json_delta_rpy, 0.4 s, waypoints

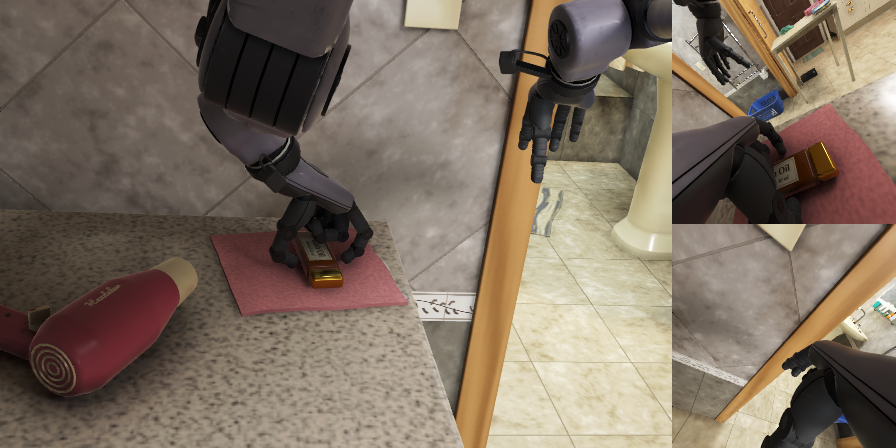R 620 57 106, 0 0 -100, 100 0 0, 96, tips 15 -12 123, 26 105 124, 5 106 125, -16 106 122, -40 102 103. L 434 313 7, 0 0 -100, -55 84 0, 35, tips 15 -12 113, 24 -81 114, 5 -44 74, -11 -41 66, -27 -37 59. Camera -462 206 506, 89 9 -44, 14 -99 8

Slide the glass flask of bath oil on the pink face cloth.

{"right": {"position": {"x": 0.0, "y": -0.2, "z": 0.0}}, "left": {"position": {"x": -0.4, "y": -0.1, "z": -0.3}, "rotation": {"roll": 0.1, "pitch": 0.0, "yaw": 0.0}, "grip": 0.27, "thumb": {"thumb_x": 0.0, "thumb_y": -5.5, "thumb_z": -4.4}, "index": {"index_x": -0.2, "index_y": 6.5, "index_z": -4.2}, "middle": {"middle_x": 0.0, "middle_y": 0.1, "middle_z": 0.0}, "ring": {"ring_x": -0.3, "ring_y": 0.3, "ring_z": -0.4}, "little": {"little_x": 0.1, "little_y": 0.0, "little_z": -0.6}}}
